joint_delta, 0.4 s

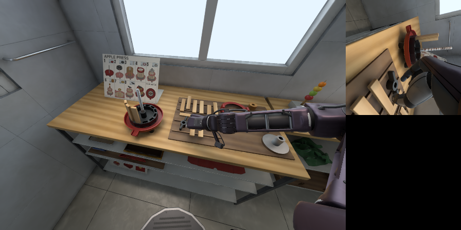R joints 108 55 -127 127 36 -30 15, 483 -118 96, 56 -13 -82, 23 97 0, 17, tips 12 18 104, 13 60 106, 5 36 62, -8 34 55, -18 33 49. Torso joints 602. Base. Camera 133 -6 526, 71 -3 -70, -4 -100 0

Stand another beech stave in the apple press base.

R441602512495482544394500t500500500i500500500m500500500r500500500l500500499 B500500500
